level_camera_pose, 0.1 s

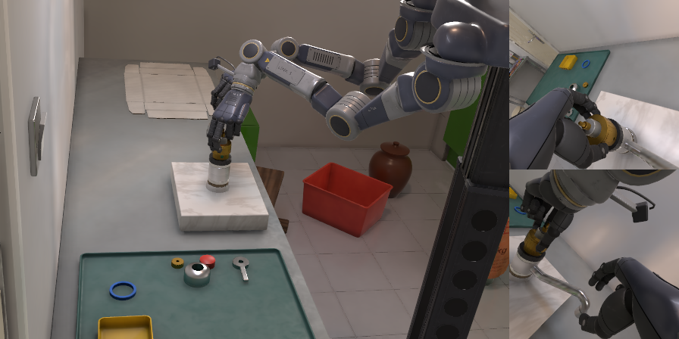R 1 683 1653, -29 94 -18, -80 -34 -49, 46, tips 15 17 124, 24 77 125, 7 77 125, -10 40 66, -21 39 60. L -4 705 1482, 0 100 0, 43 0 90, 41, tips 15 -19 124, 24 -75 125, 6 -75 125, -10 -43 56, -22 -41 51. Base. Camera 884, 5 46 89, 99 -11 0
R500671663471594482420466451046t500500500i500500500m500500500r500500500l500500500 L499676621500600500543500590041t500500500i500500500m500500500r500500500l500500500 B500500500

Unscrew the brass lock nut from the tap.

Rt500499500r500500501l500500501 L499677620500600500551500586043t500501500i501498500m501498500r500501500l501501500
